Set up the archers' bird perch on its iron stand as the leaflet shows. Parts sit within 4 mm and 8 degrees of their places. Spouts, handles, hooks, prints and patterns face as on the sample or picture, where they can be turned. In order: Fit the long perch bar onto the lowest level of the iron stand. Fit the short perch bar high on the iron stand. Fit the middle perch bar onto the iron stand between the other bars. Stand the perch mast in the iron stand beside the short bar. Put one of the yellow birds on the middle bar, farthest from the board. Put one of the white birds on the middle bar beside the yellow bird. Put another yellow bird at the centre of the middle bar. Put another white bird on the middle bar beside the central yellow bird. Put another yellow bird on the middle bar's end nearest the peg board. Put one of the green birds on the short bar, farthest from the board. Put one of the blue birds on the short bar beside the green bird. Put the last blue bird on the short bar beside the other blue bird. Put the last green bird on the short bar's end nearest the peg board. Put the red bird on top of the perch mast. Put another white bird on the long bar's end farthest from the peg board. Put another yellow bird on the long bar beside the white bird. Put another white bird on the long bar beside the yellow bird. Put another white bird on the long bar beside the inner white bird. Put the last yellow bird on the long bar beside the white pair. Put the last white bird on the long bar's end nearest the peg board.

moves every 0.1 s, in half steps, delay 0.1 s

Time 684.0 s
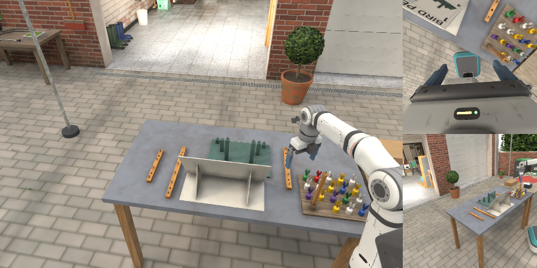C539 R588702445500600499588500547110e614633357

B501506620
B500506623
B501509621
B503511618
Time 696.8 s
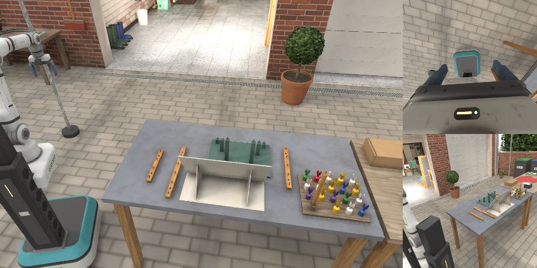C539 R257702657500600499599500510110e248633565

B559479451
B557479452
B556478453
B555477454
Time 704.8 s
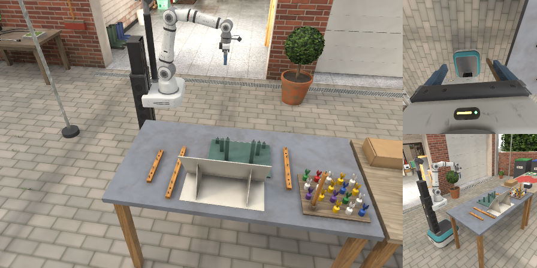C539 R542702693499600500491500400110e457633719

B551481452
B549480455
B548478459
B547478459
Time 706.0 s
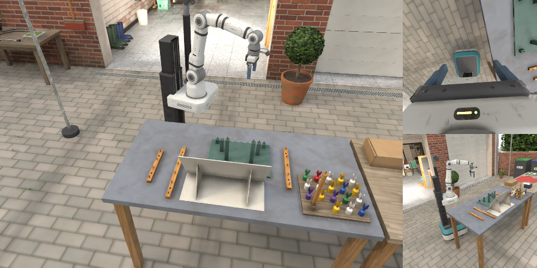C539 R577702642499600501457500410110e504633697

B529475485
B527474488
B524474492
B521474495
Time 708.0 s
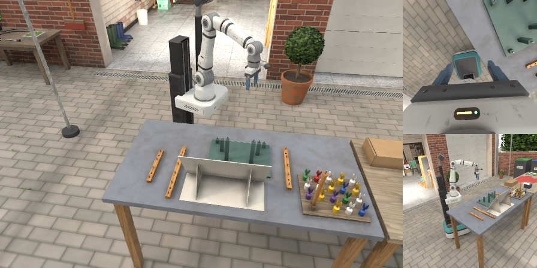C539 R568710612502600499436500423075e512633687

R420540425496522498500
R418540425496522498500
R418540425496524498500
R418540425496524498500
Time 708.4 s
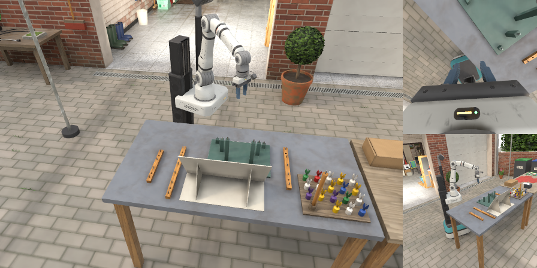C539 R552718598504600496425501434042e511634681

R420540425496524498500
R420538425494524498500
R418538425494524498500
R418538425496522498500
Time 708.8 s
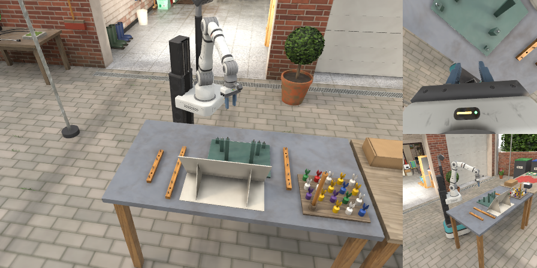C539 R533727581505600492414501449042e510636671

R420540425496522498500
R420540425494524498500
R418540425494524500500
R418540425494524500500
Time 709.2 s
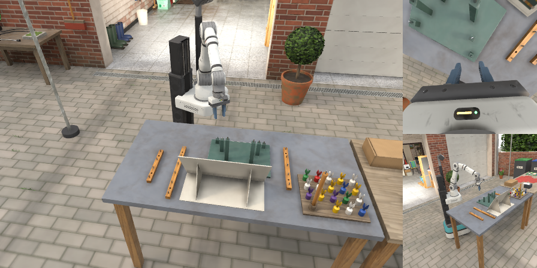C539 R516735566505599489407501464042e506641659

R417540423494524500500
R417538423494524498500
R418538425496524498500
R418540425496522500500
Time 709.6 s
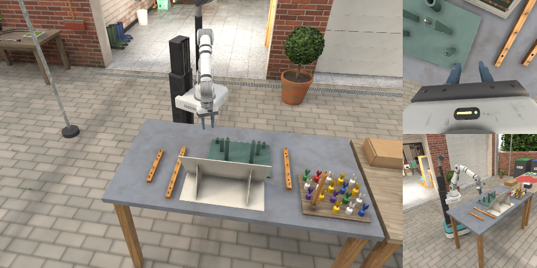C539 R500743551504599485402501479042e501648646

R418540425494522500500
R418538425494524500500
R418538425494524500500
R418540425494524500500
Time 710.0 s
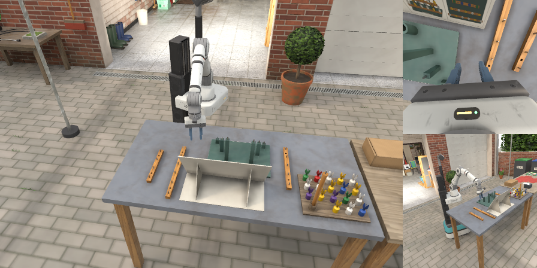C539 R483751536502598482400501495042e494658633

R418542425494524500500
R420548429494524502500
R428554434494522502500
R448556452496518500500
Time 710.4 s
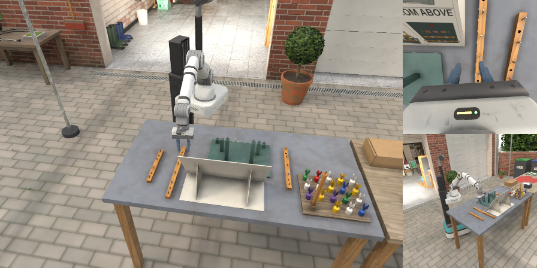C539 R467761522498598479401500511042e486672621

R469554471496512500500
R490540488
R498524498
hold
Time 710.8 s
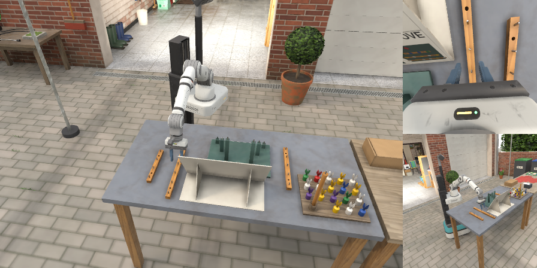C539 R463769519497597477401500517042e484679617

hold
hold
hold
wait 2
R498524498
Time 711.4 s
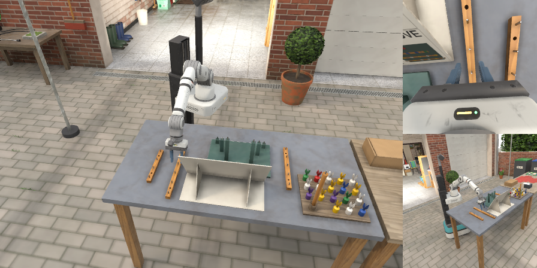C539 R463770519496597477401500517042e484678617

R496546496
R494566496
R498564498
R500552500
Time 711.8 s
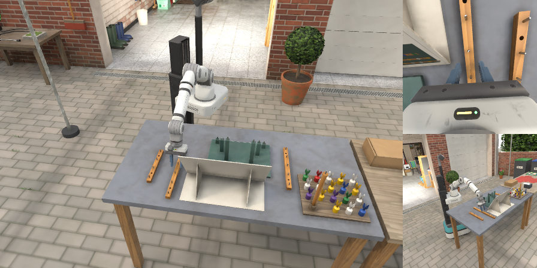C539 R462780518496597477401500517042e483684614

R500536500
R500516500
hold
hold
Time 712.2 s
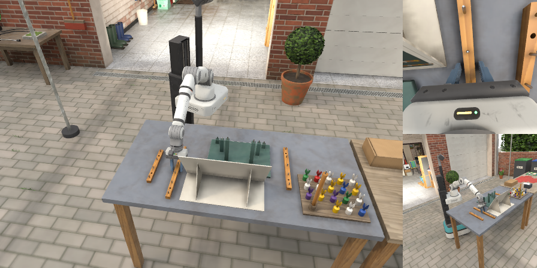C539 R462785518496597477401500517042e483686613

hold
hold
R500500500500500502472
hold
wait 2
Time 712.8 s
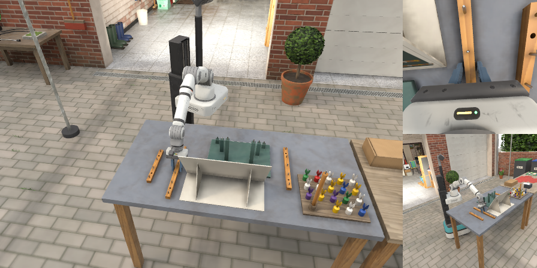C539 R462785518496597477401499517024e483686613

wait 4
R500498500
R500494500
R500486500500500498500
R500466500
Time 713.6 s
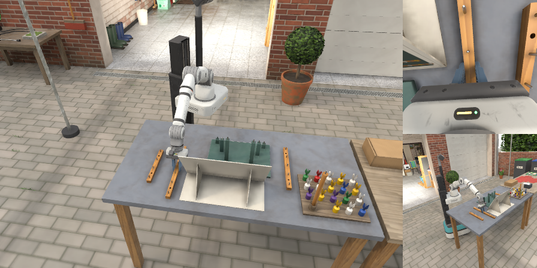C539 R462784518496597477401500517023e483685613

R500444502500502500500
R508416504500508500500
R516398509500518500500
R531398517500528500500
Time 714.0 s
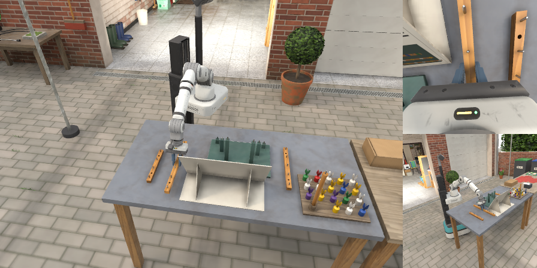C539 R464767519494597477403500525023e485678617

R547412527500534500500
R563430536500538500500
R573444542500538500500
R582460547500538500500
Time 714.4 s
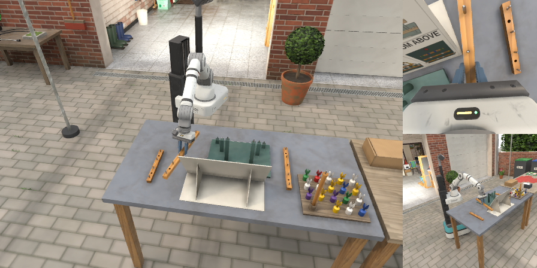C539 R475755525489597479411500546023e493666625

R586472549500538500500
R588482549500540500500
R590488549500540500500
R590492549500538500500
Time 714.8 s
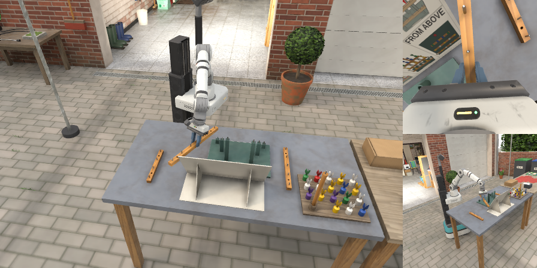C539 R492750535483597483427500568023e503659632

R590492551500538500500
R590492551500538500500
R590492551500538500500
R590494551500538500500
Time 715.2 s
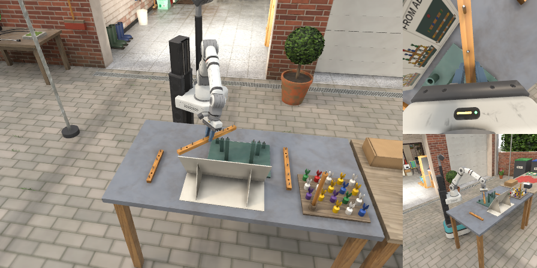C539 R510749545478597487447499585023e512655637

R590492551500540498500
R590492551500540498500
R590494551500538500500
R590498551500538500500
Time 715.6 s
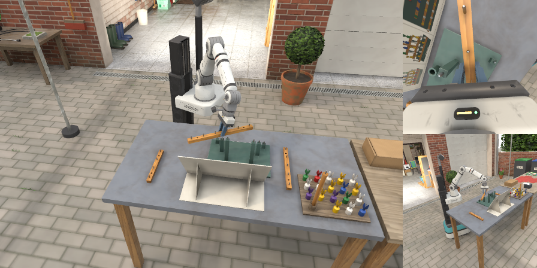C539 R529748555476597493472500596023e520653641

R590502551500538500500
R590510549500538498500
R588522549500538498500
R577544544500538500500
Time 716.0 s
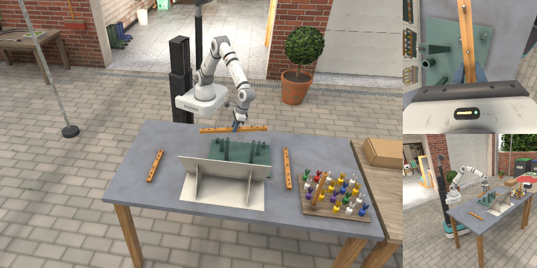C539 R549751566475597500502500600023e528654643

R561562536502536500500
R537570521502524500500
R514562508500512500500
R502542502
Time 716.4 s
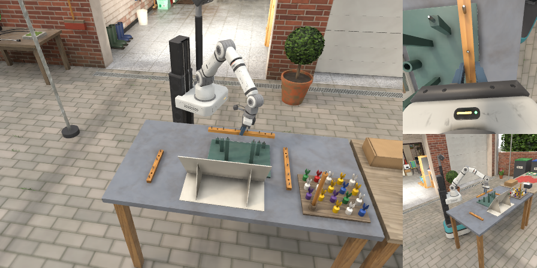C539 R555762569475597505517500599023e534659639

R500524502
hold
hold
hold
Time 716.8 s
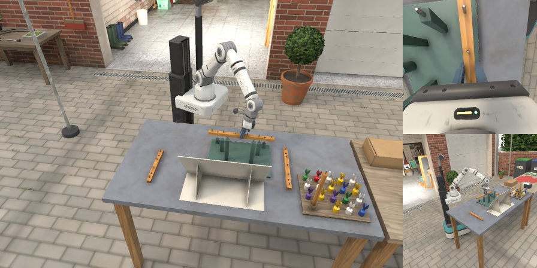C539 R555766570475597504517500599023e534660638

R500510498500500498500
R500522498500500496500
R500528498
R500522500
R500518500
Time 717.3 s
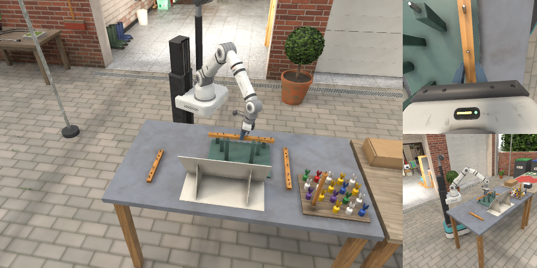C539 R555770569476597505517499599023e535661636

R500516500
R500514500
R500510500
R500506500
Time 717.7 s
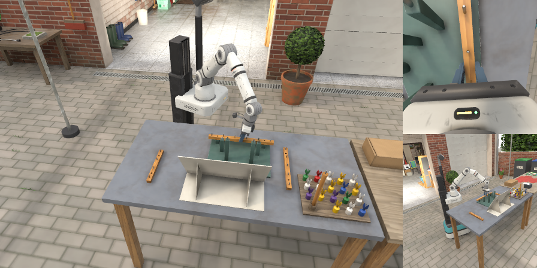C539 R555773569476597504517500599023e535663635

hold
hold
R500502500498500500518
hold
hold
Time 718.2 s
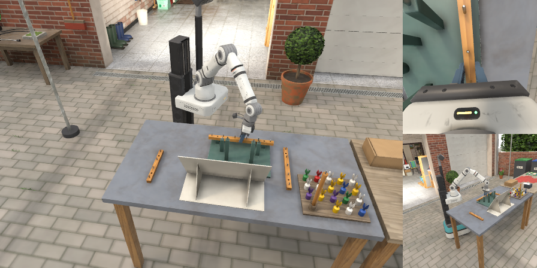C539 R555774569476597504517500599027e535663636

hold
hold
hold
R500498500
R500496500502500500500
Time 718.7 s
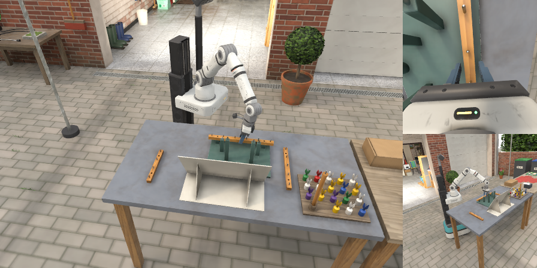C539 R555774569476597504517500599041e535663636

R500482498
R498462498
R488436496500492498500
R470416489500480498500
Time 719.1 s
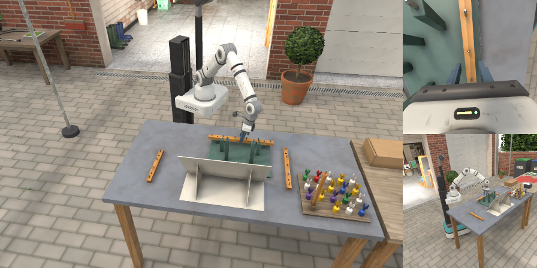C539 R555767569477597504515500599041e534660638

R443414480500470498500
R419430471500466498500
R403452467500464498500
R395470463500464498500
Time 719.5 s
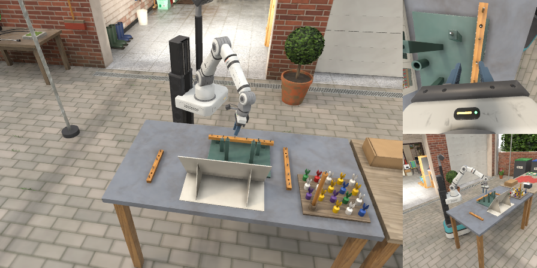C539 R538752563479598498490500599041e524653643

R393484461500462498500
R391494461502462498500
R391500461502462498500
R391504461500464498500
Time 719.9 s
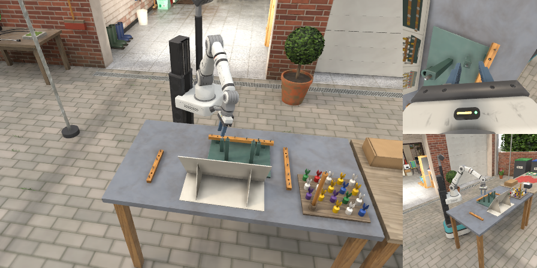C539 R516751555482598494464499593041e514651642

R389506462500464498500
R391506461500462498500
R391506461502462498500
R391506463502462498500
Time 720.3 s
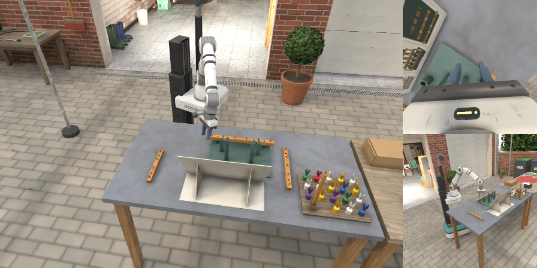C539 R494752548486599491442500581041e504653638

R391506461502462498500
R391508463502462500500
R391508463502462500500
R393506463502464498500
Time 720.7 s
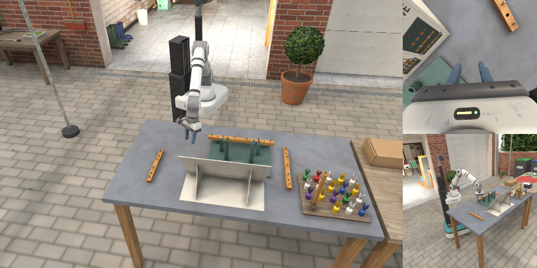C539 R472754541490599489423500563041e493658633

R391506461502464498500
R391506461500462500500
R391510463502462500500
R391510463502462500500
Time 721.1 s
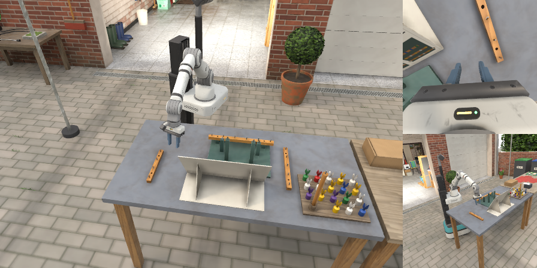C539 R450755534495599488409500542041e481667627

R395524463502462500500
R403540467502464500500
R425554474502470500500
R456560485500480500500
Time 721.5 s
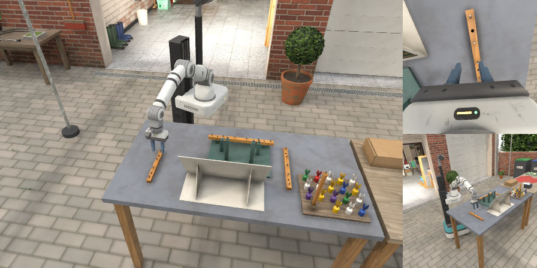C539 R432764528498599489402501520041e470683619

R482552493500488500500
R496532498
R498516500
hold
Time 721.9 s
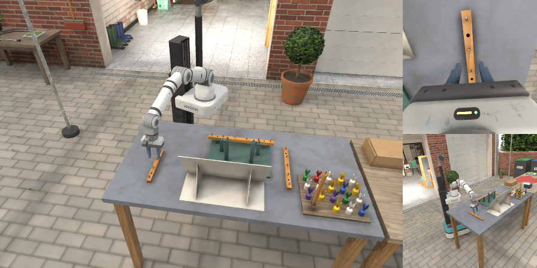C539 R431770528499599489401501517041e468688617

hold
hold
hold
R500522500
R500546500
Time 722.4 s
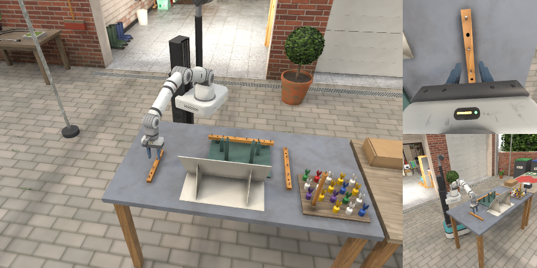C539 R431771528499599489401500517041e468688617

R500564500500500502500
R500562500
R500550502
R500536500
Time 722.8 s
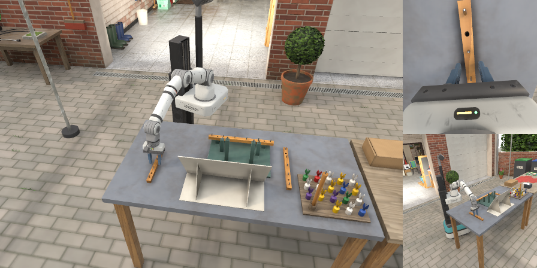C539 R431784528498599489401500517041e467693615

R500516500
hold
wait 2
R500500500500500500472
hold
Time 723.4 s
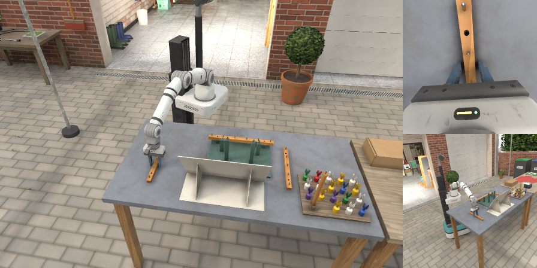C539 R431785528498599489401500517040e467693615

hold
hold
hold
hold
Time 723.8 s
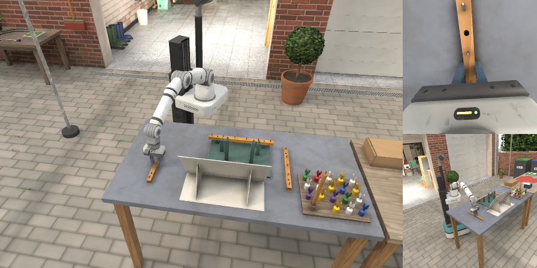C539 R431785528498599489401500517023e467693615

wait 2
R500498500
R500492500
R502478500500502500500
R504456500500504500500
R518434501500512500500
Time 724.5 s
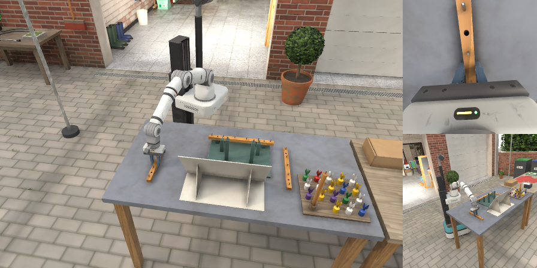C539 R432782528498599489402500518023e467692615

R540418503500524500500
R566416506500532500500
R582424505500536500500
R590436505500536500500
